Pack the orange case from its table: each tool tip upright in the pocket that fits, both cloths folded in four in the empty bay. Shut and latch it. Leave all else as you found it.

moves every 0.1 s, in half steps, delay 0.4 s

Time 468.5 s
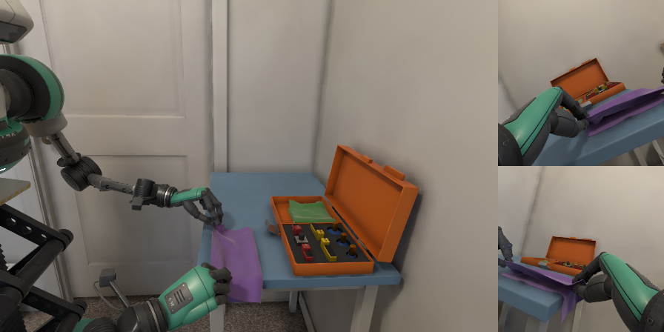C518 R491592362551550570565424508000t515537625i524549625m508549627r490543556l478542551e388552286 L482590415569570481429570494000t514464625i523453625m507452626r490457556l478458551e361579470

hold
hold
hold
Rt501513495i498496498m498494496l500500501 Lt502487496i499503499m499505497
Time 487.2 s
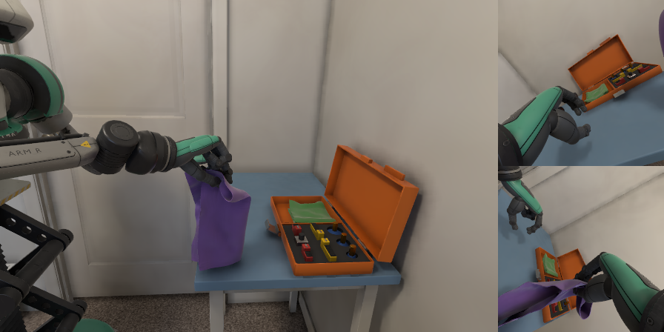C518 R490544379562575523534448578000t514536626i524549625m507549627r490541559l479541554e404514280 L478574440553585500416553486025t515473624i524434626m507433625r490460566l479461560e366570486

R491466485
R493470484
R493476490
R496484494
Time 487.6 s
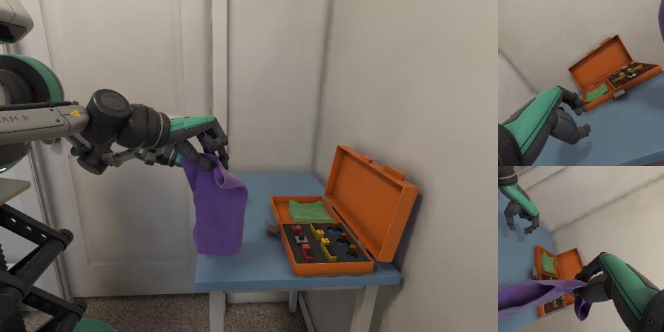C518 R489536377562576518536452580000t514536626i524548625m507549626r490541560l479540554e403509279 L478574440553585500416553486025t515473624i524434626m507433625r490460566l479461560e366570486

R498492496
hold
hold
hold
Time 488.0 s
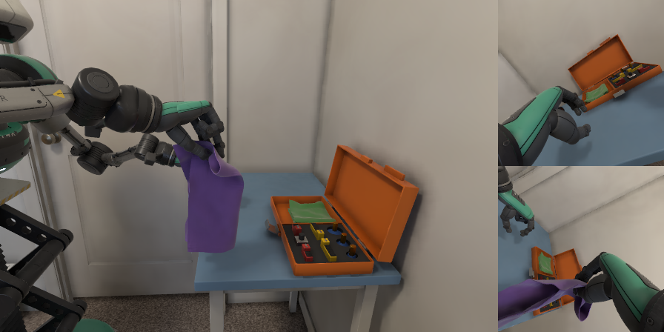C518 R487529374562576518536452580000t514536626i524548625m507549626r490541560l479540554e400507277 L478574440553585500416553486025t515473624i524434626m507433625r490460566l479461560e366570486

hold
hold
hold
hold
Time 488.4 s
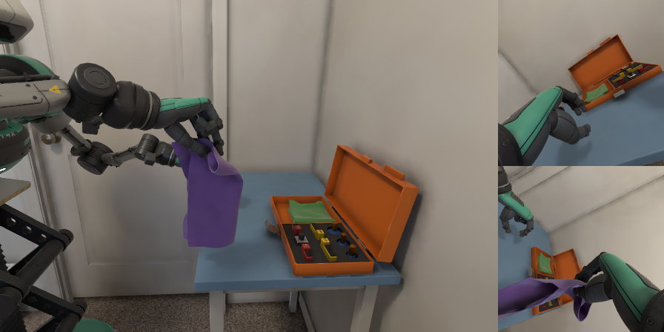C518 R487528374562576518536452580000t514536626i524548625m507549626r490541560l479540554e400507277 L478574440553585500416553486025t515473624i524434626m507433625r490460566l479461560e366570486

hold
R500498500
hold
hold
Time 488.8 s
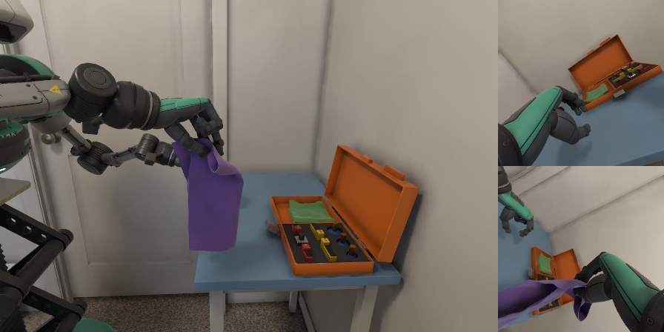C518 R487528374562576518536452580000t514536626i524548625m507549626r490541560l479540554e400507277 L478574440553585500416553486025t515473624i524434626m507433625r490460566l479461560e366570486

hold
hold
hold
hold
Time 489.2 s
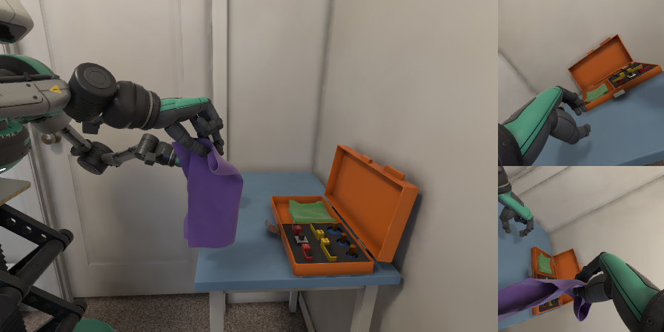C518 R487528374562576518536452580000t514536626i524548625m507549626r490541560l479540554e400507277 L478574440553585500416553486025t515473624i524434626m507433625r490460566l479461560e366570486

hold
hold
hold
hold
